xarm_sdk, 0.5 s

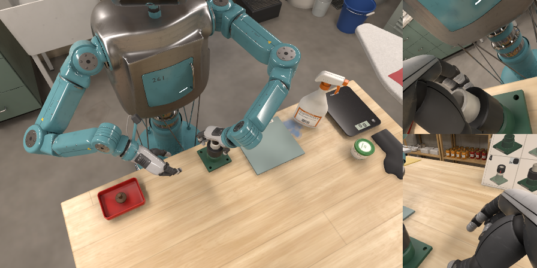R 443 -127 136, -7 66 -75, 99 11 1, 32, tips 15 14 124, 15 79 126, 7 44 74. L 427 37 81, 0 1 -100, 88 48 1, 68, tips 16 -4 125, 21 -88 126, 4 -88 125. Base. Camera 834 -241 963, -46 25 -85, 47 88 1
right.set_servo_cartesian([442.6, -127.4, 136.4, 179.4, -41.5, 96.9])
right.set_gripper_position(285)
right.move_thumb(14.6, 14.3, 124.2)
right.move_index(14.9, 79.3, 125.7)
right.move_middle(6.6, 43.7, 74.1)
left.set_servo_cartesian([426.8, 36.7, 81.4, 179.7, -0.2, 118.9])
left.set_gripper_position(606)
left.move_thumb(15.6, -4.5, 124.5)
left.move_index(21.4, -88.0, 125.5)
left.move_middle(4.2, -87.8, 125.4)
base.move(0.0, 0.0, 0.0)

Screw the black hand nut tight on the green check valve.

right.set_servo_cartesian([442.5, -127.5, 136.2, 179.5, -41.4, 96.9])
right.set_gripper_position(284)
right.move_thumb(14.7, 14.4, 124.2)
right.move_middle(6.6, 43.7, 74.2)
left.set_servo_cartesian([428.4, 36.5, 82.1, 179.5, 0.0, 177.7])
left.set_gripper_position(600)
left.move_thumb(15.3, -5.4, 124.5)
left.move_index(21.5, -88.2, 125.5)
left.move_middle(4.2, -88.0, 125.4)
base.move(0.0, 0.1, 0.0)
